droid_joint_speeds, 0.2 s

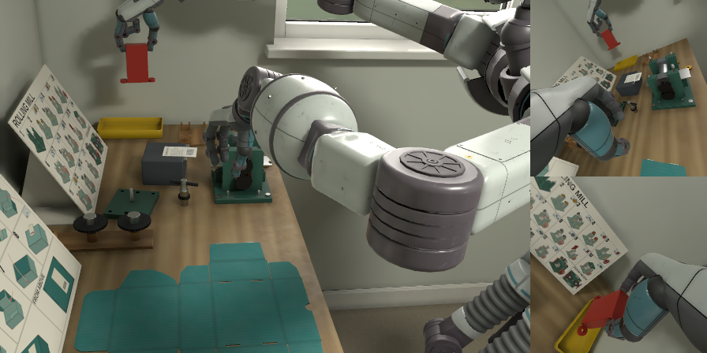R joints 130 34 -109 43 105 -53 -22, 1032 -414 306, 10 -23 -97, 91 41 0, 34, tips 22 21 153, 22 94 155, 8 56 78. L joints 121 54 -95 119 73 -46 28, 679 78 211, 9 -10 -99, -70 70 -13, 36, tips 21 -30 154, 33 -86 154, 9 -86 155. Torso joints 462. Base. Camera 503 1159 758, 8 -88 -47, -99 -11 5

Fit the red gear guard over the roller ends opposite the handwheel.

[0.01, 0.01, 0.00, 0.02, 0.00, 0.00, 0.01, 0.85, 0.000, 0.000, 0.000, 0.000, 0.000, 0.000, 0.000, 0.000, 0.000, 0.00, 0.00, 0.00, 0.01, -0.01, -0.01, 0.01, 0.70, 0.000, 0.000, 0.000, 0.000, 0.000, 0.000, 0.000, 0.000, 0.000, 0.000, 0.000, 0.000, 0.00]
